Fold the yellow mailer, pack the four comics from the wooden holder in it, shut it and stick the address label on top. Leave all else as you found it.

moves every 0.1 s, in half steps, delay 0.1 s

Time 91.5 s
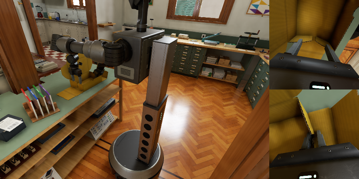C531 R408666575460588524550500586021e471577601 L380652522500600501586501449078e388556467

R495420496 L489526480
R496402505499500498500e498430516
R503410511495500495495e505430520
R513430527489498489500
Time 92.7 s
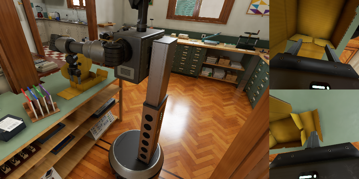C531 R422639594486599495549511586000e487555618 L379652520500600501586501449079e388556465

R513496527489498489500e505484505
hold
hold
hold
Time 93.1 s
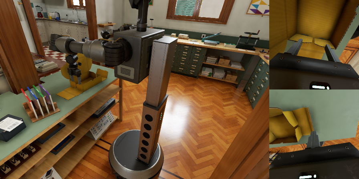C531 R426638598493599487549514586000e487553618 L379652520499600501586501449078e388556465

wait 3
R496504501
hold
hold
L496504501500500500500
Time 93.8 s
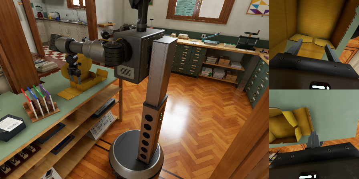C531 R426638598493599488549514586000e487553618 L379652520499600501586501449079e388556465

hold
R496504501 L496504501
hold
hold
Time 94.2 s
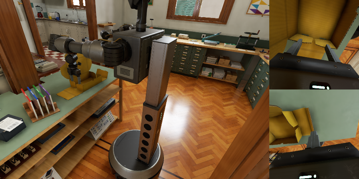C531 R425638598493599488549514586000e487553618 L379652520499600501586501449080e387556465

L500500500500500500500
hold
hold
hold
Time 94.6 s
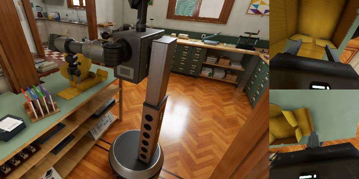C531 R425638599493599488549514586000e487553618 L379651520499600501586502449080e387555465

R500500500
L500500500
hold
hold
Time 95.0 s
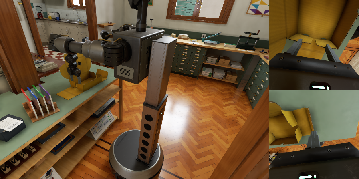C531 R425638599493599488549514586000e487553618 L379651520499600501586502449080e387555465

hold
hold
R498502493488500505540 L502518494498500499503
R493502488478500513540 L505532491496500499506
R493504488470500517540 L505534489
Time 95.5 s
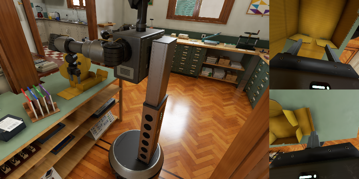C531 R425638597490598482548521585009e489554619 L378651520499600501586502450084e387555465

R489504489468500518540
R489504489466500518540
R487500486468500518540
R489500487468500518540
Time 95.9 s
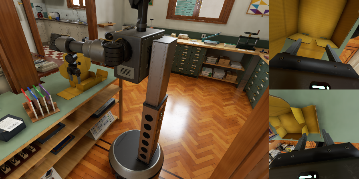C531 R424638595479590462544543578067e497560624 L378651520499600500586501450084e388555466

R489500489468502518533
R488500490468502518500
R488500490470500517500
R491500493478500513500
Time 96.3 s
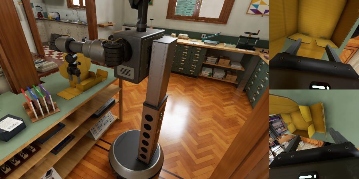C531 R422638593469578446539563568100e504567626 L378651520499600500586501449084e388555466

R493506494
R489538487498500501500
R482576474e476536483
R477598464
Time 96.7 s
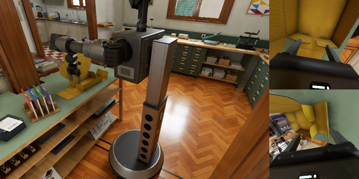C531 R421644590467574442537567565100e503572624 L378651520499600500586500449084e388555466

R473596463
R475576464
R478552467
R482526476
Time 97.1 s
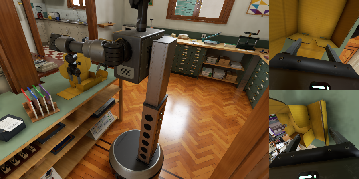C531 R417658583467574442537567565100e497580619 L378651520499600500586500449084e388555466

R486510482
R491498489
R492492490
R492484492
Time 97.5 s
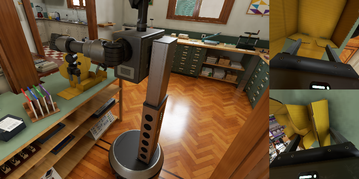C531 R416659582467575443537566565100e496581619 L378651520499600499586500449084e388555466

R492478490
R491472487
R488468484
R485464479
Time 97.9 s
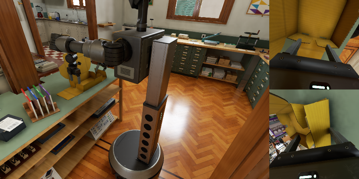C531 R415654580467575443537566565100e496579620 L378651520499600499586500449084e388555466

R485466479 L506534493
R490476485
R493490494
hold
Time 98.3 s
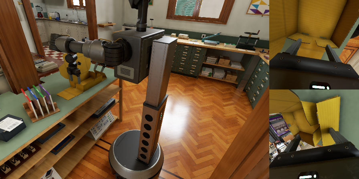C531 R413649577467575442537566565100e496577620 L378651520499600500586500449084e388555466

hold
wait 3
R498500499
hold
hold
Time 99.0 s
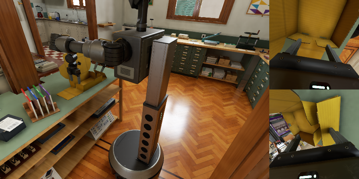C531 R414649577467575442537567565100e496577620 L378651520499600500586500449084e388555466

hold
R499514504513500491508e483484495
R500526506527500485509e466474488
R500538506537500479500
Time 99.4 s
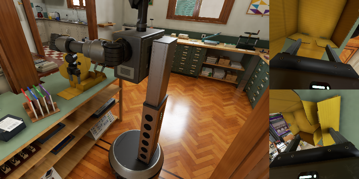C531 R414650578469578445539563568105e493575619 L378651520499600499586500449084e388555466

R501544504539500478500
R499550504537500477500
R498554501539500478500
R496556501539500478500
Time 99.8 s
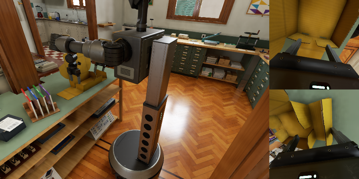C531 R415658579481592467546539580109e482572613 L378651520499600500586500449084e388555466

R496556499537500479500
R495542496525500484500
R493528494515502492500
R492514492
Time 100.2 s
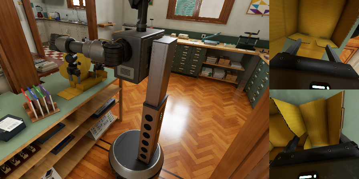C531 R414667578492599486549516586109e472573603 L378651519499600500586500449084e388555466

R492508490502500499500
R491504489
hold
hold
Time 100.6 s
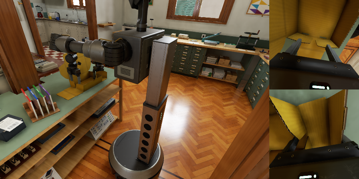C531 R414668578493599489550513586110e470574602 L378651520499600499586500449084e388555466

hold
R492498492
R492494492
R492486492493500502500
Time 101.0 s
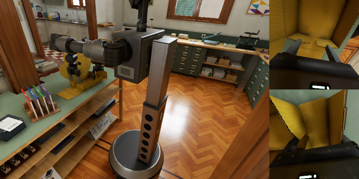C531 R414667578494599490550512586110e470573602 L378651520499600499586500449084e388555466

R491480489
R489472487490500506500e506484514
R488468484488498505500e512478516
R486462482485498508500
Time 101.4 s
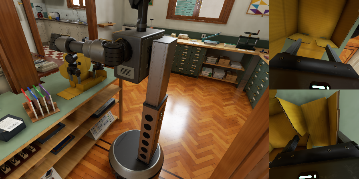C531 R414663577492599486549516585110e472570604 L378651520499600499586500449084e388555466

R485462479485500508500
R486474482488500507500
hold
hold
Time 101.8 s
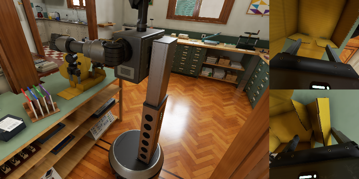C531 R413657576489598481549522584110e474568606 L379651520499600499586500449084e388555466

hold
R488486484485498508500
R485470479475498514500
R482462476466498520500
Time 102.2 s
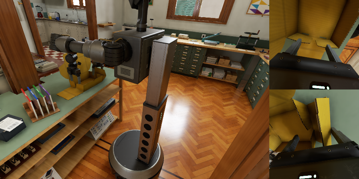C531 R412655575486596476548528583110e477568609 L379651520499600499586500449084e388555466

R482468476463500521500
R480476474461500520500
R479484469461498520496
R478492467463498521500
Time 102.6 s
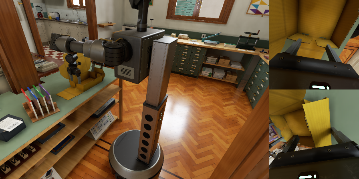C531 R411648572476587458543549576110e485571615 L379651520499600499586500449084e388555466

R480500467464500519500
R479504469466500518500
R479506469471500515500 L497532495501500498493
R479506471475500514500
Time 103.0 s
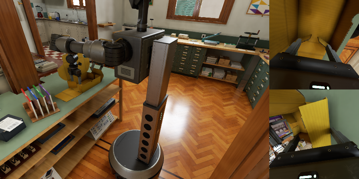C531 R409647569468576444538565566106e490577617 L379652519499600500586501449085e388556465

R481508472480500511500 L499528498501500498485
R484510475 L500526500
R487510480 L500526506
hold
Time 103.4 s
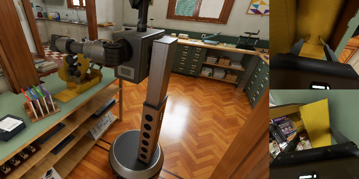C531 R408646567465572440536569563106e491579617 L379653518499600498586500449071e388557466

hold
R492510485495496503500 L499526502
R493506488498496499500 L496526499
R492498485 L495526495
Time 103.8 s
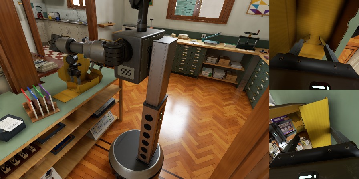C531 R408646567467573441536568564106e490578616 L379653518499600499586500449071e388557466

R489492480496498501500 L494526492
R484486475e493496496 L493526488
R482484468e487494494 L492526485
R477484463
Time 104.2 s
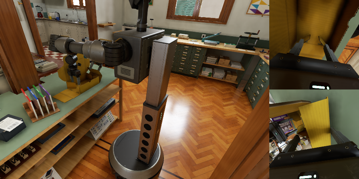C531 R406644564467573440535568564106e488576616 L379653518500600500586500449069e387557464

R476486460
R474492458
R476496460
R479502469
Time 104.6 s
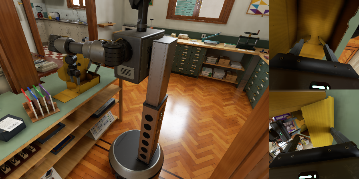C531 R403641558467573440535569564106e484576613 L379653518500600501586501449069e387557463

hold
R500508506
R511510526
R519516543
